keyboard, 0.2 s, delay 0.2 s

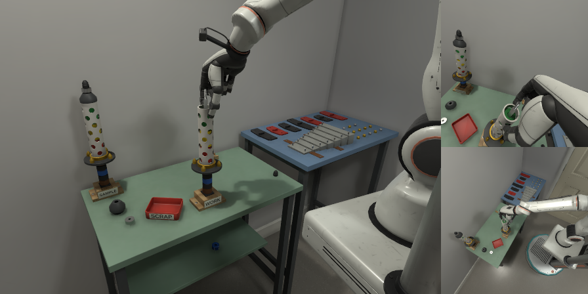R -39 264 856, -20 98 -7, -33 0 94, 38, tips 22 26 176, 21 107 178, 9 62 103, -14 56 89, -31 57 81. Base. Camera 1330, 0 42 91, 100 0 0

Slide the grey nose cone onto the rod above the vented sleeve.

> a21 r26 s4 e1 z3 ring 0 1 1 little 0 -1 2
